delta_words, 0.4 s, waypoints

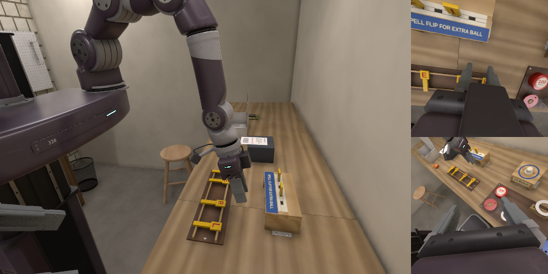R -202 225 187, 58 62 53, 59 13 -80, 94. L 75 373 460, 25 96 -11, -24 -5 -97, 34. Base. Camera 481, -2 40 91, 100 6 0

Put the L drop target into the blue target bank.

R right 0 tipaway 0 L left 41 down 12 near 17 tipaway 10 tipleft 24 B500500500
